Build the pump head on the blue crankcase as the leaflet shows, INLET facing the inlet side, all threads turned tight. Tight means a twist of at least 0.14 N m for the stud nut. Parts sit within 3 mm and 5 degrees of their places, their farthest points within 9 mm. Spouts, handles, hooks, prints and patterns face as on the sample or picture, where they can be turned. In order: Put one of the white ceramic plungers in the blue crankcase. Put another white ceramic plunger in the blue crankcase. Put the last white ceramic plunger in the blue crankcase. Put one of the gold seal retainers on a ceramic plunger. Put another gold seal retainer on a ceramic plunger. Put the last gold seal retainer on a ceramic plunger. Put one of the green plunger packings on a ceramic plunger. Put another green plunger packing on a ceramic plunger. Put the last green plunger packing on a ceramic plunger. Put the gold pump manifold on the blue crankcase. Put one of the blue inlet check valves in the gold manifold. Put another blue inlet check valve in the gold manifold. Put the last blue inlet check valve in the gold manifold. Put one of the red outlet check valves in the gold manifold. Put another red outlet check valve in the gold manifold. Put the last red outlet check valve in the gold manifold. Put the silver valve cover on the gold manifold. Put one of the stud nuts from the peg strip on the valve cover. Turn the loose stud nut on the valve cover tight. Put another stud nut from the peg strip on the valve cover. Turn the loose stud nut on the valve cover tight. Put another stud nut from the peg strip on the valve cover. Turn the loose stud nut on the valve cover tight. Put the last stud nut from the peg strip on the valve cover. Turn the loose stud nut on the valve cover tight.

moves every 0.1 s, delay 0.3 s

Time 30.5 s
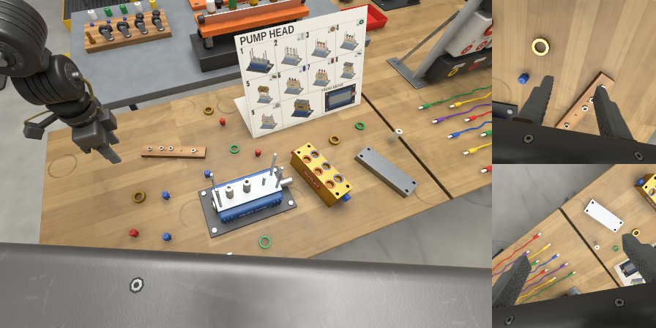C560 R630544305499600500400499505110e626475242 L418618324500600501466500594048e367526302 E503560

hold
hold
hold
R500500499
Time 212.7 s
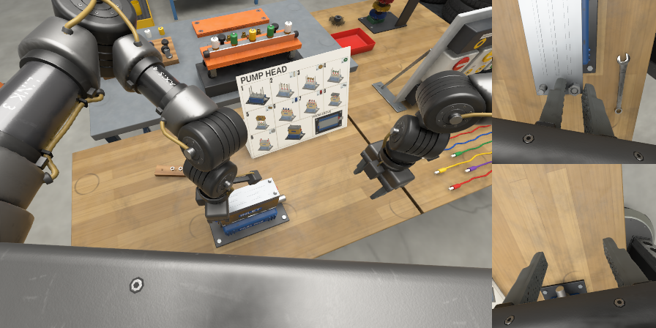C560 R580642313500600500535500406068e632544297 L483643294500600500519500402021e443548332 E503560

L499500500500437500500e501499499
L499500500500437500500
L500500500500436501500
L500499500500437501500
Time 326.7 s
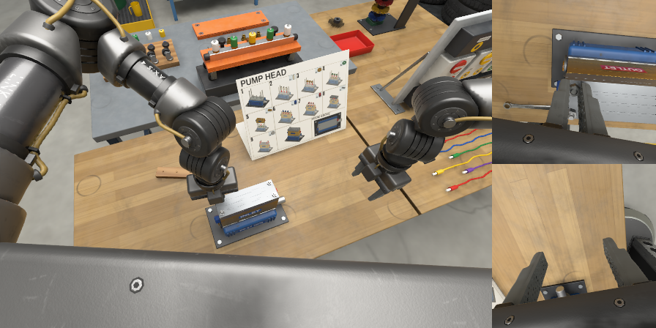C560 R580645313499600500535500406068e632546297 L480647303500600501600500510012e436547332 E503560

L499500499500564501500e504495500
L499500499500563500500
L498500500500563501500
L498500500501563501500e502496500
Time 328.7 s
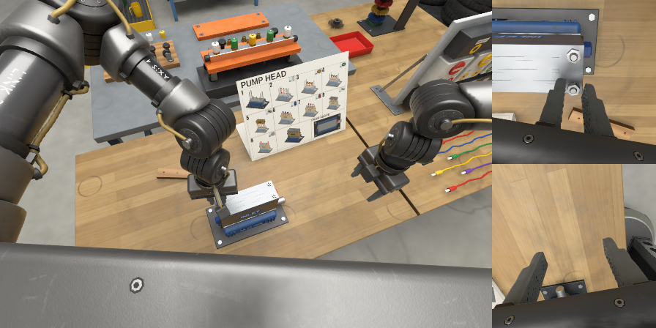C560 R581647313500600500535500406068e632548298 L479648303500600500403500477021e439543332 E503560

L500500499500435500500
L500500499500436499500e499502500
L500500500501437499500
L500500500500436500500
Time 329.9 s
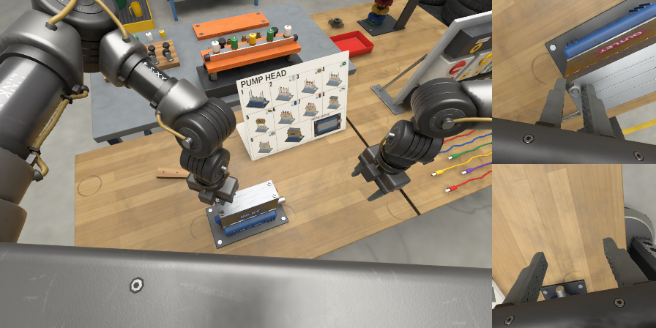C560 R581646313500600500535500406068e632547298 L479648303500600501598500478021e437546333 E503560

L500500500500436500500e498503501
L500499500500436500500
L500499500500437500500
L500500500500436499500e497503500
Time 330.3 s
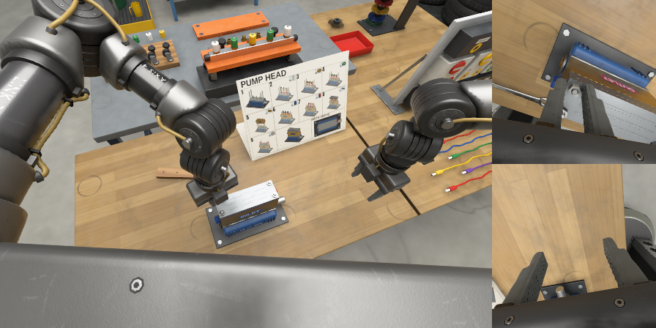C560 R580646313500600500535500406068e632547298 L479648303500600501578500563021e436548333 E503560

L500501500500438499500
L500500500500445500500
L500500499500456500479e501502500
L500500500500474500500
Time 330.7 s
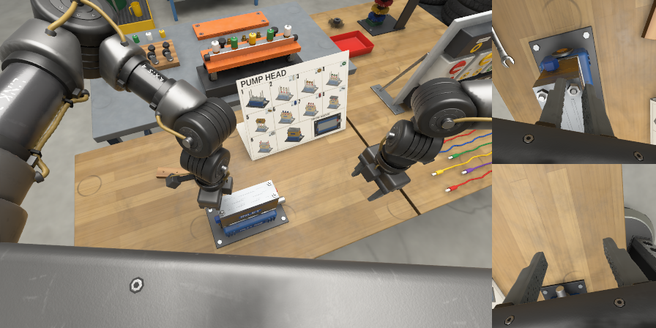C560 R581646313500600500535500406068e632547298 L479648303500600501500499600021e435549333 E503560

L500500500500489500500
hold
hold
hold
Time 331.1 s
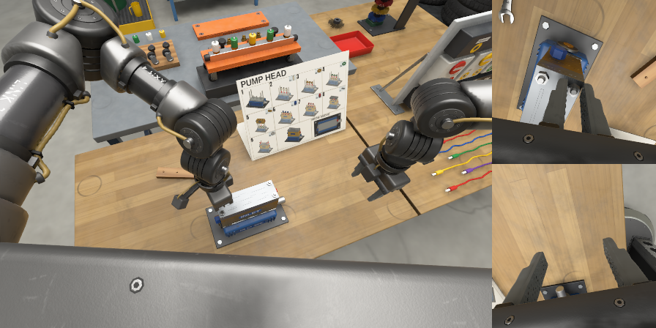C560 R581646313500600500535500406068e632547298 L480648303500600501450499586013e435550333 E503560

hold
L499499500500525500500
L499499500500550500500
L499500500500562500500
L499500500500563500500
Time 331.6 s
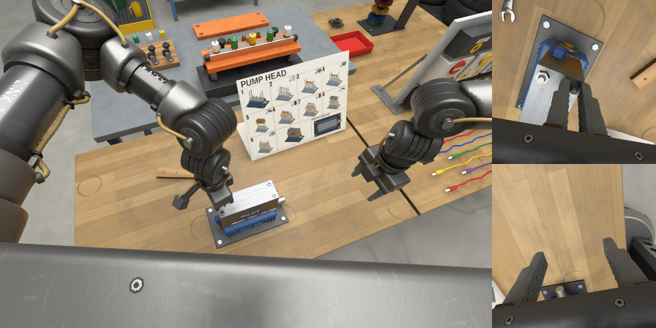C560 R581646313500600500535500406068e632547298 L480648303500600501452499588012e435550333 E503560

L499500500501563501500e506492501
L499500500501563501500
L499500500500563501500
L499500500500565501500e502496500
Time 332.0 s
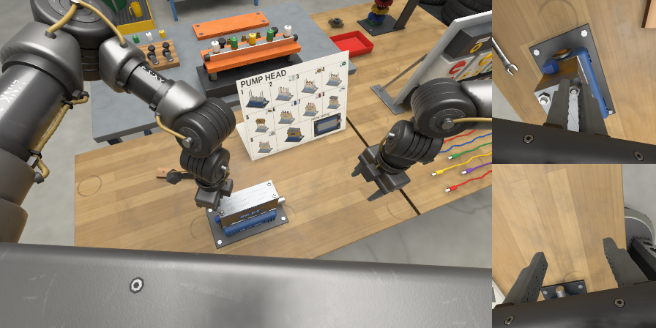C560 R580646313500600500535500406068e632547298 L479648303500600500535500594012e435550333 E503560

L499500500500564500500
L499499500500564500500
L499499499500564501500e504495500
L499499499501564501500
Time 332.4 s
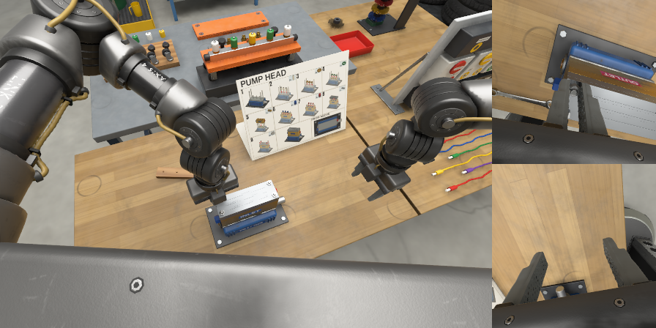C560 R580646313499600500535500406068e632547298 L479648303500600500595500532012e436548333 E503560

L499499499501565501500e505494500
L499499500500564501500
L499500500500564501500e505495500
L499500500500563500500
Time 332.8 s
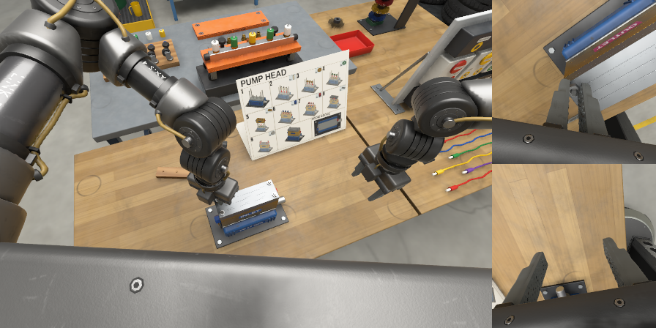C560 R580645313499600500535500406068e632547297 L480647303500600501584500446012e437546332 E503560

L498500500500564501500
L498500500500564501500e503493500
L498500500500564501500
L498500500501564501500
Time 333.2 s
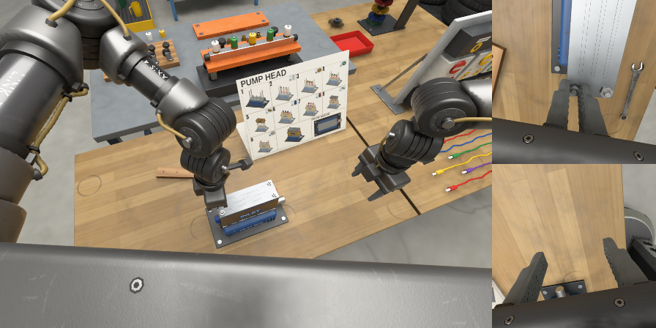C560 R580646313500600500535500406068e632547298 L480648303500600500510500400012e438545333 E503560

L499500500501564501500
L499500500500562501500
L499499500500556501500e502493500
L499499500500545501510
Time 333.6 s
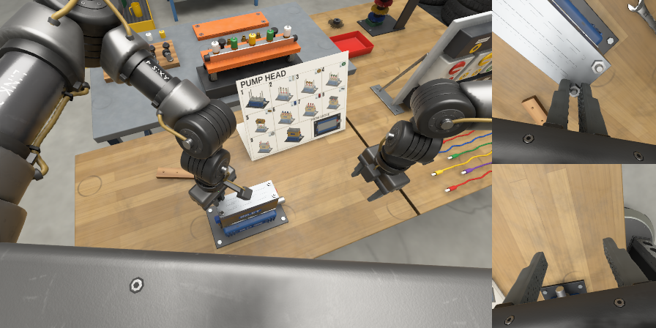C560 R580646313500600500535500406068e632547298 L480648303500600501428501430012e439544333 E503560

L499499500500527501509
L499499500500510500500
hold
L500500500500496500500
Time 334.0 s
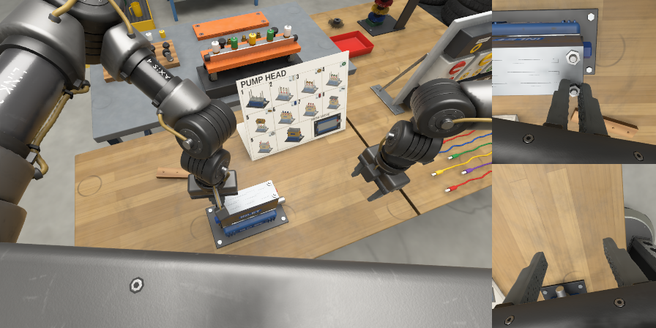C560 R580646313500600500535500406068e632547298 L480648303500600501400500495012e440543332 E503560

L500500500500475500500
L500500500500452500500
L500500500500439500500e500503500
L500500500500437500500
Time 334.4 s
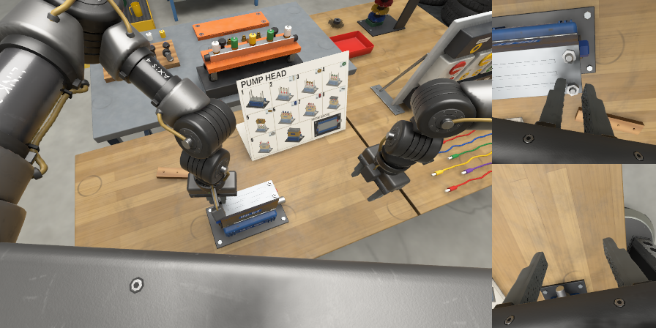C560 R581646313500600500535500406068e632547298 L480648303500600501400500494021e440542332 E503560

L500500500500436499500
L500500500500436499500e497503500
L500500499500435500500
L500500499500436500500
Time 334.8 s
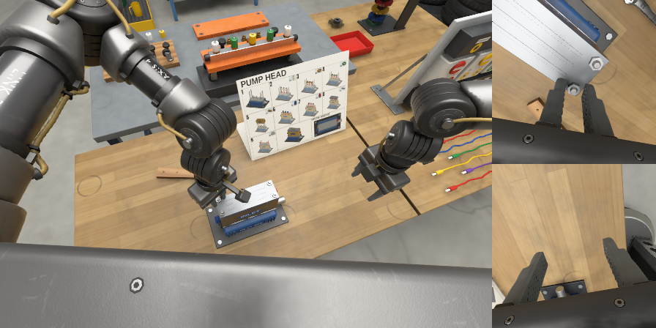C560 R581646313500600500535500406068e632547298 L479648303500600501437500422021e439543332 E503560

L500500500500437500500e499503500
L500500500500436499500
L499500500500437500500
L499500500500436500500e499503501
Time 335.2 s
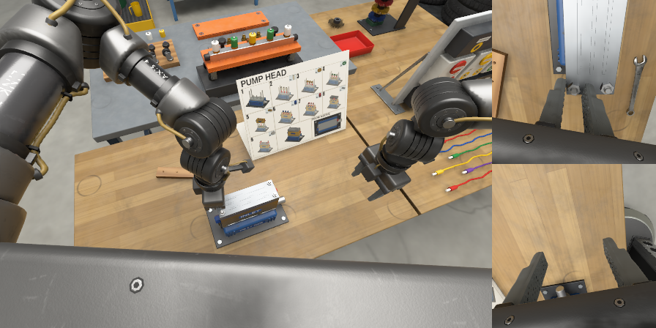C560 R580646313500600500535500406068e632547298 L480647303500600500523500403021e438544333 E503560

L500500500500436500500
L501500500500436499500
L500500500500436500500e498503501
L499500500500436500500
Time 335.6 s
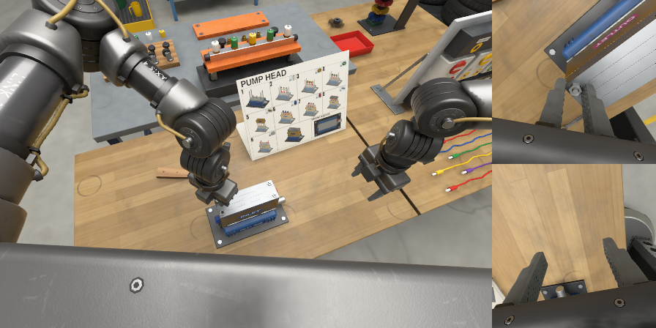C560 R581646313500600500535500406068e632547298 L479648303500600500590500457021e437546333 E503560

L500500500500437500500
L500500499500437500500e499502501
L500500500500436500500
L500500500500436500500
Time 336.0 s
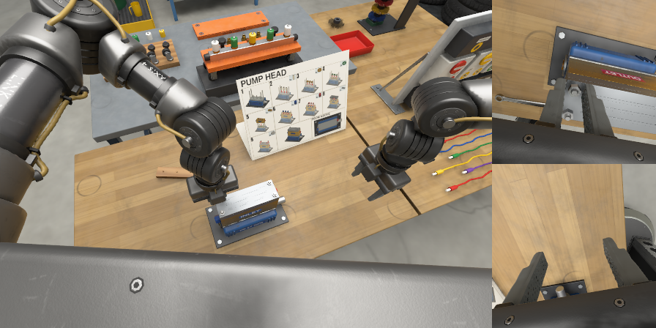C560 R581645313500600500535500406068e632547298 L479647303500600501590500544021e436547333 E503560

L500500500500437500500
L499500500500439500500e498503500
L500500500500445499500
L500500500500456499479
